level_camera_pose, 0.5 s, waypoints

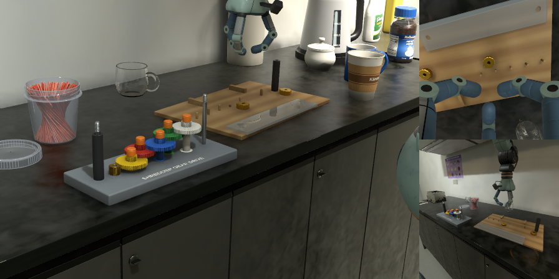R 88 310 1417, -1 100 0, -99 -1 -14, 24, tips 0 -20 132, 18 10 132, -18 10 132. Base. Camera 447, 1 34 94, 100 -3 0
R522577604499600500401499486024t500500500i500500500m500500500 B500500500

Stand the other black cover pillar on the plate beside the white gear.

R545586643500600500401500485024
